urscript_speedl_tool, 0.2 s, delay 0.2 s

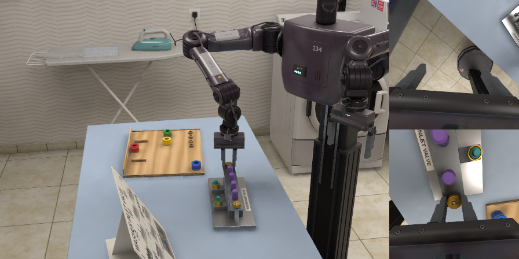R 112 913 1684, 0 100 0, -100 0 5, 27. L 431 665 1315, 0 100 0, -67 0 74, 110. Base. Camera 1861, -1 42 91, 100 2 0

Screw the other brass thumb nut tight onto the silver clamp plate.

speedl(in_tool([-0.001, -0.002, 0.001, 0.01, 0.00, 2.01]), a=5) # right
rq_move(218) # right
speedl(in_tool([0.000, 0.000, 0.000, 0.00, 0.00, 0.00]), a=5) # left
rq_move(0) # left
set_base([0.000, 0.000, 0.00])
